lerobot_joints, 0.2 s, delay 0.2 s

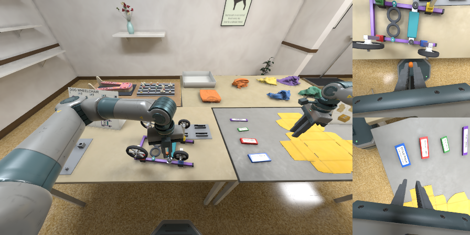R joints 111 73 -123 80 -82 79 -64, 553 -652 209, 0 0 -100, 93 -37 0, 27. L joints 80 22 -82 129 -95 100 -66, 418 39 219, -1 1 -100, 14 -99 -1, 12. Torso joints 806. Base. Head 0 43. Camera 139 -3 710, 73 0 -68, 0 -100 0
{"right_j1.pos": 111.0, "right_j2.pos": 73.3, "right_j3.pos": -122.7, "right_j4.pos": 80.0, "right_j5.pos": -81.9, "right_j6.pos": 78.7, "right_j7.pos": -64.0, "right_grip.pos": 21, "left_j1.pos": 79.7, "left_j2.pos": 21.7, "left_j3.pos": -81.7, "left_j4.pos": 128.8, "left_j5.pos": -94.6, "left_j6.pos": 99.6, "left_j7.pos": -66.0, "left_grip.pos": 10, "t1.pos": 805.8, "forward.pos": 0.0, "left.pos": 0.0, "turn_left.pos": 0.0, "pan.pos": -0.1, "tilt.pos": 42.8}

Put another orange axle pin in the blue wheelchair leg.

{"right_j1.pos": 111.0, "right_j2.pos": 73.3, "right_j3.pos": -122.7, "right_j4.pos": 80.3, "right_j5.pos": -82.0, "right_j6.pos": 78.6, "right_j7.pos": -63.7, "right_grip.pos": 21, "left_j1.pos": 78.9, "left_j2.pos": 13.5, "left_j3.pos": -85.0, "left_j4.pos": 122.2, "left_j5.pos": -97.8, "left_j6.pos": 97.5, "left_j7.pos": -78.9, "left_grip.pos": 0, "t1.pos": 807.0, "forward.pos": 0.0, "left.pos": 0.2, "turn_left.pos": 0.0, "pan.pos": -0.1, "tilt.pos": 42.8}
